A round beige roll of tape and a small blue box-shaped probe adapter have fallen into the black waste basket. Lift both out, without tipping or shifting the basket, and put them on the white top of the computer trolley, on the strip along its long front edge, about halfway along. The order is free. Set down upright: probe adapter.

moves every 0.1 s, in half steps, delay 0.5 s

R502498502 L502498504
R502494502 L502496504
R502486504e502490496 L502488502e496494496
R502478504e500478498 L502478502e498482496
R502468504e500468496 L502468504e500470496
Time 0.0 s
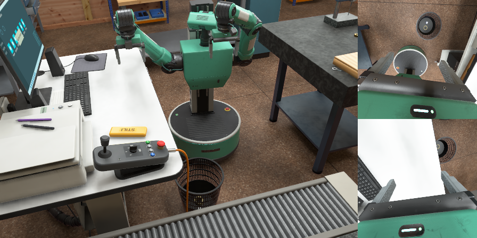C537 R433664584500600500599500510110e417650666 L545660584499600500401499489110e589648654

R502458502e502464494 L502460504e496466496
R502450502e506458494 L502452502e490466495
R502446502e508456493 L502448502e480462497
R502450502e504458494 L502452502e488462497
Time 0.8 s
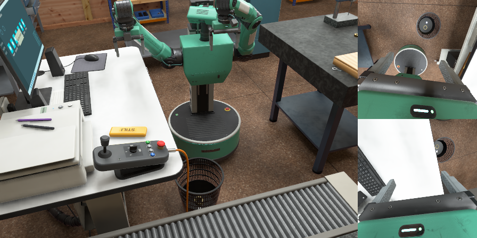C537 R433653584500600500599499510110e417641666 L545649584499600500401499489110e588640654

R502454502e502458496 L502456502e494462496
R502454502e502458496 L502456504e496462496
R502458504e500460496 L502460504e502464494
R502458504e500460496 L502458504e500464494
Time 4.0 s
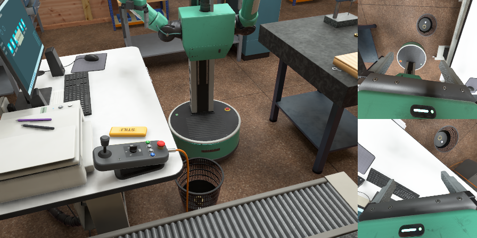C537 R441629612494600500585505448110e404597691 L545606584499600500401499489110e589593654

Re496504496
R504498504500500500500
R504498504
hold
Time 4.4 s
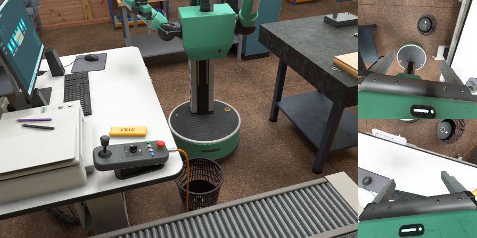C537 R445640628491600501562506422110e401599705 L545605584499600500401499489110e589593654

R500496502
R496498502
R492500505500502498500
R488502507498504496500
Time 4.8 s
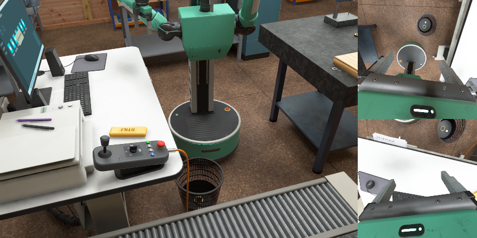C537 R445641629491600501560506420110e399601705 L545606584499600500401499489110e589593654

R485502509498504496500
R481504509498504494500e487516515
R477506510498504494500e485518519
R475508512497504492500e479526519
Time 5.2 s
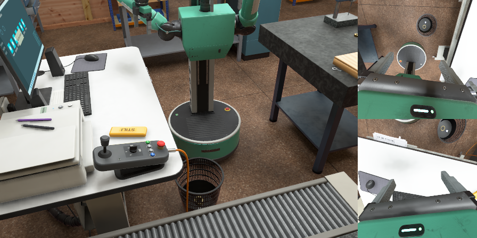C537 R444641629491600501560506420110e399601705 L545606584499600500401499489110e589593654

R471512512497506492500e477532520
R469516512497506490500e475536520
R471518514497504488500e473542520
R471522514497504488500e471546518
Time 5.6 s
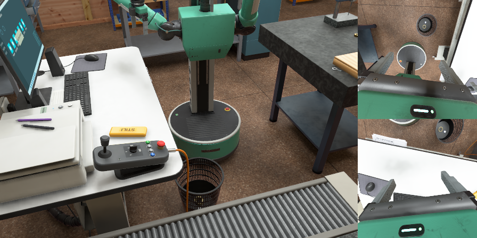C537 R439643631496600500557502418110e395606709 L545605584499600500401499489110e589593654

R473526512497504488500e471550516
R475528510497502488500e471554514
R478532507497500486500
R484536507499498484500
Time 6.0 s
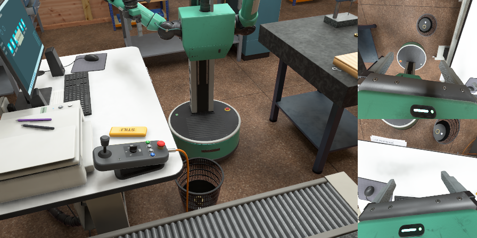C537 R433646633503600498554497416110e391612713 L545605584499600500401499489110e589593654

R488540505499498484500e472566500
R494540500497496486500e472570494
R502542496497494486500e473570486
R512542493499492486500e476568478
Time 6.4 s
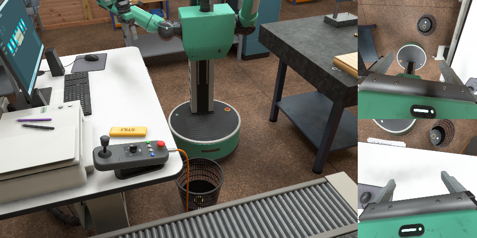C537 R427652635513599496552489415110e384624718 L545606584499600500401499489110e589593654

R517542491499488486500e480568469
R525540486497486486500e482568465
R531536484497486488500e485562457
R539534483497484492500e488556449
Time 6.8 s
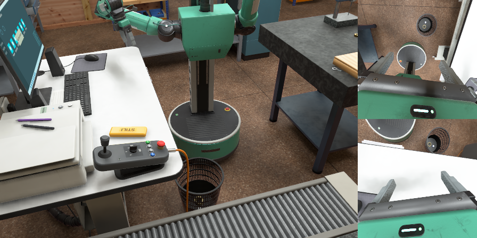C537 R425663634527596495552481417110e376642718 L545605584499600500401499489110e589593654

R545530483497480492500e492552442
R549526483498478494500e496544436
R553522482498478496500e497534434
R557518484496478498500e501522434
